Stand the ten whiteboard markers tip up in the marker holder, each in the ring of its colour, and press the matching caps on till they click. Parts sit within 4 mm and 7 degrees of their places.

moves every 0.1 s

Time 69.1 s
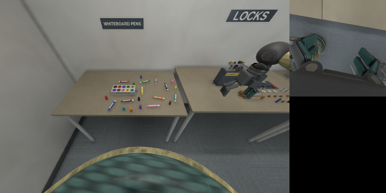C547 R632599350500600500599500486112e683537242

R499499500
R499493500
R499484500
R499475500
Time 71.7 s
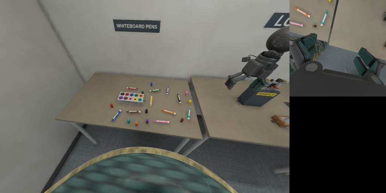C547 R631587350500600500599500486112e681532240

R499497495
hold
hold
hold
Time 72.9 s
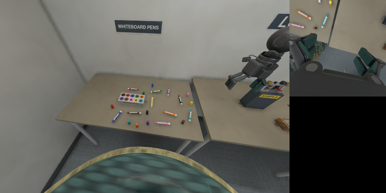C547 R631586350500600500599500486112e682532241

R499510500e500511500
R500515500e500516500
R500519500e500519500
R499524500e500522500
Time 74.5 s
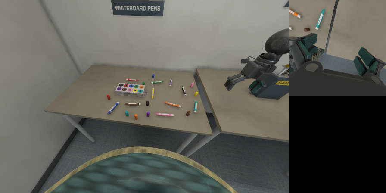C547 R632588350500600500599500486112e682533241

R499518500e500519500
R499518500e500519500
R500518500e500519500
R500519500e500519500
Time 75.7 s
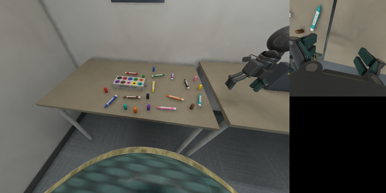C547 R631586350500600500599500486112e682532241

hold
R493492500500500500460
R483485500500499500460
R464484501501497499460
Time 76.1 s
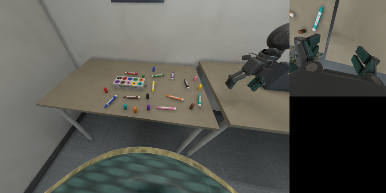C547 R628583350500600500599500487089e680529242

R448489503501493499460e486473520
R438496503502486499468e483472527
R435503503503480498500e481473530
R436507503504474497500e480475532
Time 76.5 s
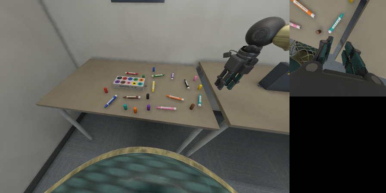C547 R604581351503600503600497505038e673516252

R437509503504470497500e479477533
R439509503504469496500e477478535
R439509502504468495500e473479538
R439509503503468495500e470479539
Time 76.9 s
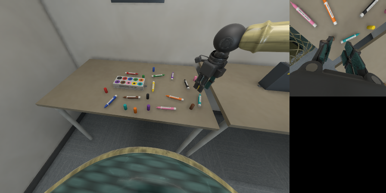C547 R577585352507599511587488548038e662506268

R440509503503468495500e467480540
R439509503503468494500e463480542
R440509503503468493500e459482543
R439509503502468492500e455483543
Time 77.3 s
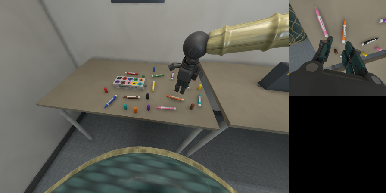C547 R552588353510598519554479581038e645496286

R439509503502468491500e451486543
R439508504501469491500e448488542
R440508504501469491500e445489539
R439509503501469490500e442491538
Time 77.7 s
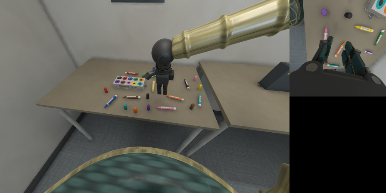C547 R526592355514596526509473596038e622490304

R439509503501469489500e440494536
R440509504500470488500e438497532
R440508504500470488500e437499529
R439508503500470488500e436501526
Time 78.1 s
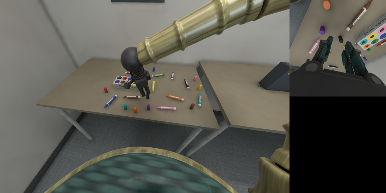C547 R500596356518593533462476589038e595488318

R439508503500470487500e435503523
R439509503499471486500e435507519
R438509504499472486500e434509516
R437511504499476488500e434511514
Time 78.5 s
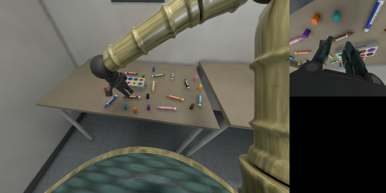C547 R474599357522589540424489564038e566490326

R437513503500480490500e434514511
R442515503500486493500e441516509
R451516502500492496500e450517507
R466515502500496499500e465514505
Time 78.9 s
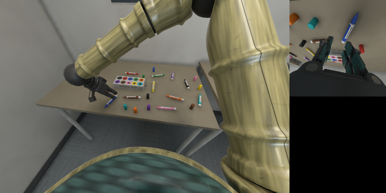C547 R449606358523587544412500547038e540497330

R480513502e479510503
R492508501e491506502
Re498502501
hold
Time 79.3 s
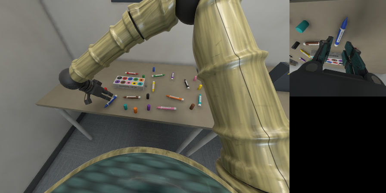C547 R443610358523587544411500545038e535500331

hold
hold
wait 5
R501500501
hold
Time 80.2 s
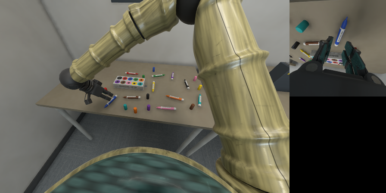C547 R444610358522587545411500545038e535500331

hold
hold
R499510499500500499500
R499521499e491511505
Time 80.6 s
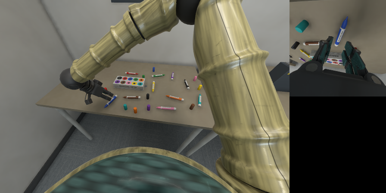C547 R444611358523587545411500545038e534500331

R498526500e491514507
R499525500e492512506
R500518500e494508505
R500512499500500500462
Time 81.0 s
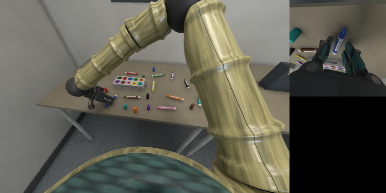C547 R443620358523587544411500545038e530505334

hold
R500502500
R500500500
R501499500
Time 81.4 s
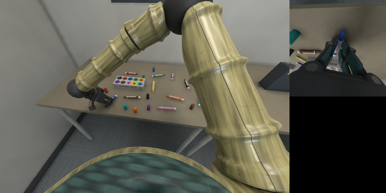C547 R443623358523587544411501545017e530506334

R502491502
R503481506501501502500
R507472512504507508500e525486496
R512467518507514516500e537484496
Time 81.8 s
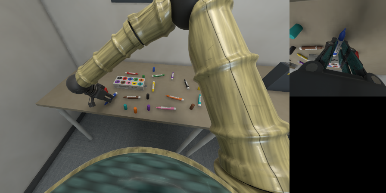C547 R445616361521586546413495549017e535502333

R514471522508520523500e543485496
R514477522509523527500e543488497
R514482522509524529500e543492499
R515485523507523530500e544497500
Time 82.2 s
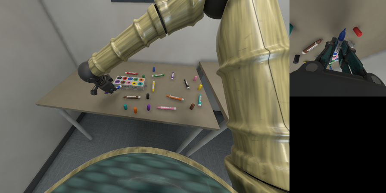C547 R451605370504585553442459570017e553497332

R515487524505523531500e546503502
R515488524504523531500e547509505
R516489525503523532500e549515507
R517490526501522533500e551522509
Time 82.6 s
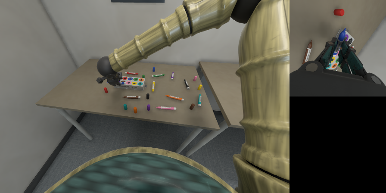C547 R457600380486579559486439578017e574501334

R517492525499520533500e552530510
R516492526498520534500e553538511
R516493526497520534500e554547512
R517494526496518534500e552553511
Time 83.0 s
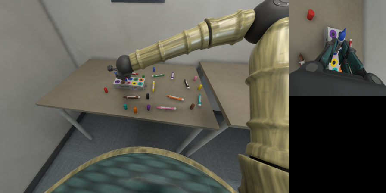C547 R464596392466568565546451574017e596516338

R517494526495517535500e551559508
R518495527494516534500e548564506
R519499529494512529500
R519502530495509523500
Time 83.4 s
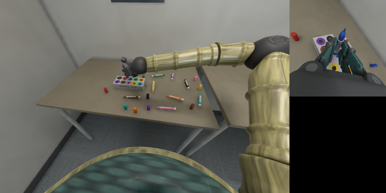C547 R472594404452554569577488563017e616541341

R514506522497505513500
R509509514
R503506507
hold
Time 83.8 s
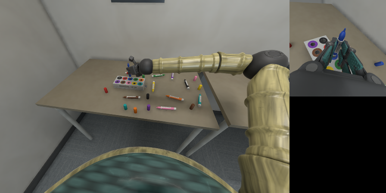C547 R477597411449550570580499560017e621550341

R500500499500500500500
hold
hold
hold
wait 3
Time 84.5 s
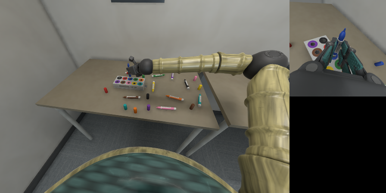C547 R477597411449550570580499560017e621550341

R500504500500500501500
R500509500500500502500
R500512501500500502500
R499513500
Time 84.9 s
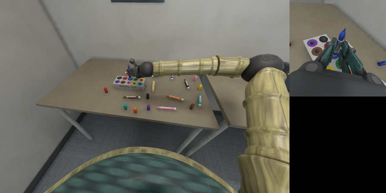C547 R477601411448549569580501560017e622554341

R499516500
R500520500
R500518500
R500512500
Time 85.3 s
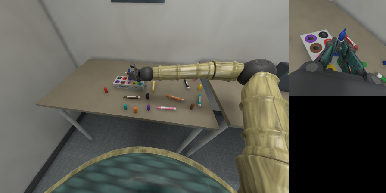C547 R477608411448549569580501560017e622559342

hold
R500501500
hold
hold
R500500500500500500513
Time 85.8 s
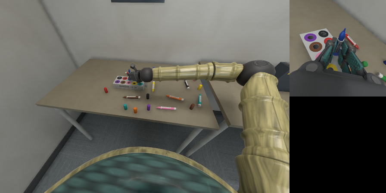C547 R477609412448549570580501560017e622560342

hold
hold
hold
R500499499
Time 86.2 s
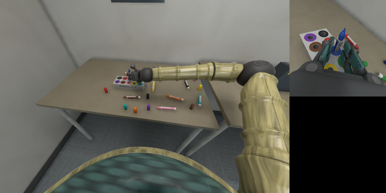C547 R477609412448549569580501560030e622560342

R503492495
R509484491499500500500
R524476488495501499500
R537474488491501499508
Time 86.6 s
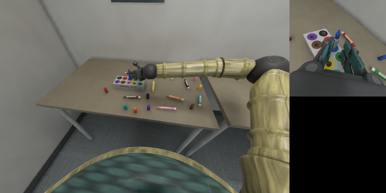C547 R484602407449553568581503559030e627554338

R545479491485502498500e529460470
R547489496480503497500e525471473
R549495500476504496500e521480477
R550499503475505495500e518486481
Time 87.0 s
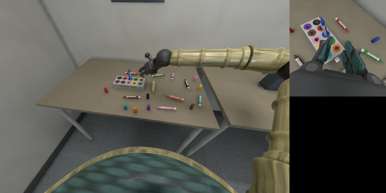C547 R505597406454573551584516552038e638542327

R552502504474505495500e514493486
R554504504472506494500e510499491
R558506505471507492500e506501495
R559506505470507491500e500501500
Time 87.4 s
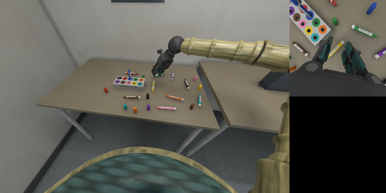C547 R529599408466591522590526535038e643540322

R559506506471508490500e495499504
R559506506471508489500e491498507
R559506506472508488500e487498511
R559506506473509487500e484500514
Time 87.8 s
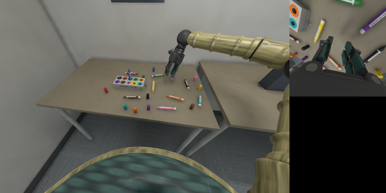C547 R554601411481597486597521514038e641541324

R560507506473509485500e481502516
R560509506475507485500e479503517
R558510506478506486500e478495514
R552512505485504490500e479484510
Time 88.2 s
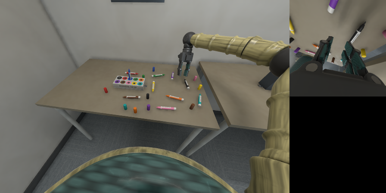C547 R579605413495589455600505498038e633541330

R543512504491502493500e483481505
R530512502496501496500e492491502
R516511502
R507507501
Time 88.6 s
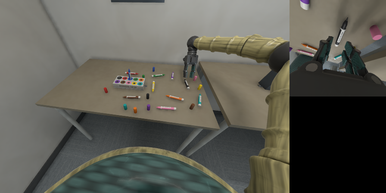C547 R590610414498587450600501497038e630537331

hold
R499500500500500499500
hold
R500500500
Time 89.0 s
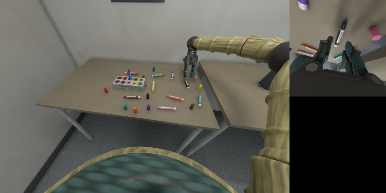C547 R590610414498587450600500497038e629537331

hold
hold
hold
R500510500
R500519499
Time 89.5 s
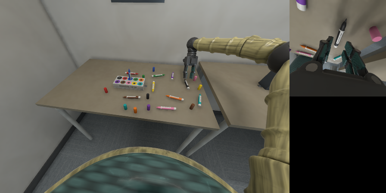C547 R591613414498587450600500497038e630537332

R499525499
R499523500
R500517500e502510502
R500510500501500500462
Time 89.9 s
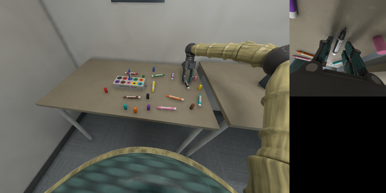C547 R591622414498587450600500497038e630541333

hold
hold
R499499500
R499499500
